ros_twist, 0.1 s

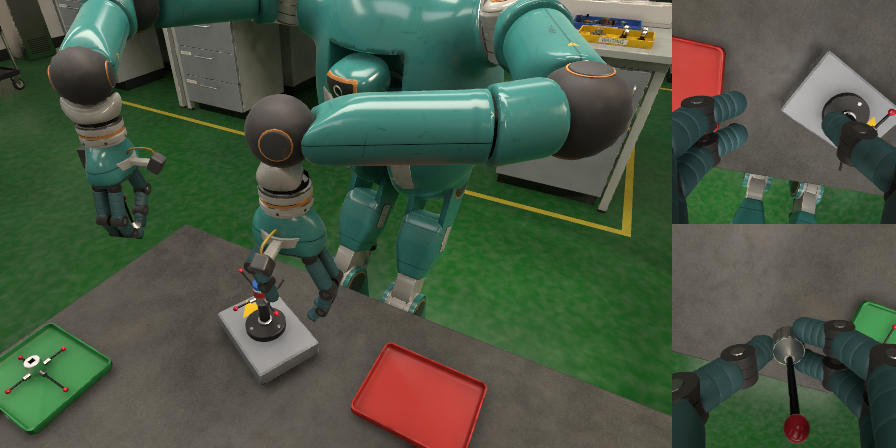R 574 -138 205, 0 1 -100, 88 48 0, 10, tips 0 -14 145, 12 13 146, -12 13 146. L 536 166 196, 1 0 -100, 29 -96 0, 47, tips 0 33 146, 12 -31 147, -12 -31 147. Base. Camera 826 458 613, -64 -49 -59, -60 80 -1

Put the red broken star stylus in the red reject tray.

right_twist: {linear: {x: 0.021, y: -0.055, z: 0.002}, angular: {x: -0.02, y: -0.03, z: -0.11}}
right_gripper: {position: 0.000}
right_thumb: {thumb_x: 0.000, thumb_y: 0.000, thumb_z: 0.000}
right_index: {index_x: 0.000, index_y: 0.000, index_z: 0.000}
right_middle: {middle_x: 0.000, middle_y: 0.000, middle_z: 0.000}
left_twist: {linear: {x: -0.014, y: -0.215, z: -0.026}, angular: {x: 0.01, y: 0.00, z: 0.41}}
left_gripper: {position: 0.048}
left_thumb: {thumb_x: 0.000, thumb_y: 0.000, thumb_z: 0.000}
left_index: {index_x: 0.000, index_y: 0.000, index_z: 0.000}
left_middle: {middle_x: 0.000, middle_y: 0.000, middle_z: 0.000}
cmd_vel: {linear: {x: 0.000, y: 0.000}, angular: {z: 0.00}}
